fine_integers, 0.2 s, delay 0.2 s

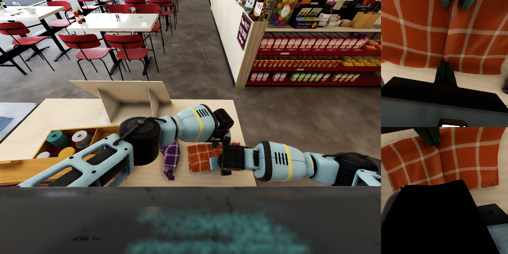R 358 -129 19, 27 3 -96, 10 -99 0, 17. L 472 -120 14, 7 0 -100, 1 100 0, 2. Base. Head 0 52. Camera 107 0 623, 62 0 -78, 0 -100 0
35810,-12902,1943,-30954,-1593,-4308,1670,47207,-12007,1412,159,30667,-27,152,0,0,0,-24,8993

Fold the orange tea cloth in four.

35834,-12853,1377,-30949,-1597,-4286,1670,47198,-11992,1211,159,30671,-31,17,1,17,0,-44,8994
